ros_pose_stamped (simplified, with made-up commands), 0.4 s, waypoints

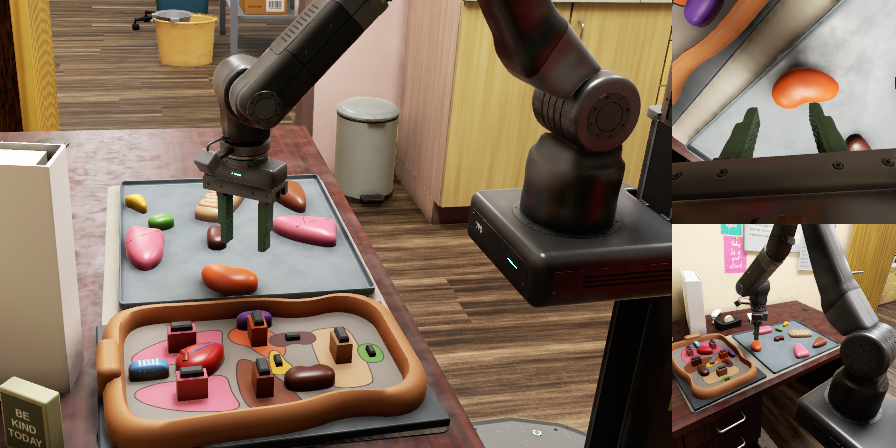R 565 -14 842, -1 0 -100, 78 -62 -1, 50. Camera 750 1120 1401, -25 -87 -42, -97 25 5
pose: {position: {x: 0.5646, y: -0.0137, z: 0.8421}, orientation: {x: -0.901, y: -0.434, z: 0.002, w: 0.003}}
gripper: {position: 0.0498}

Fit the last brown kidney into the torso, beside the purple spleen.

pose: {position: {x: 0.5833, y: -0.1557, z: 0.8162}, orientation: {x: -0.774, y: -0.634, z: 0.001, w: 0.003}}
